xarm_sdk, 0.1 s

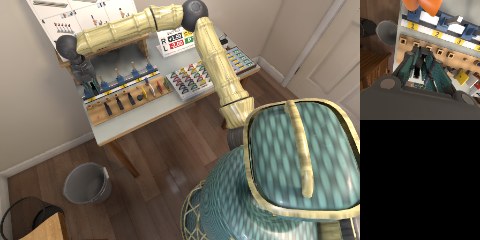R 782 -318 119, 0 1 -100, -72 -70 -1, 18. Base. Camera 232 148 817, 14 -49 -86, -97 -26 -1
arm.set_servo_cartesian([782.0, -318.0, 119.4, -179.6, 0.3, -45.9])
arm.set_gripper_position(140)
base.move(0.0, 0.0, 0.0)

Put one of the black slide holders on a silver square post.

arm.set_servo_cartesian([792.2, -363.7, 135.7, -179.9, 0.1, -45.9])
arm.set_gripper_position(0)
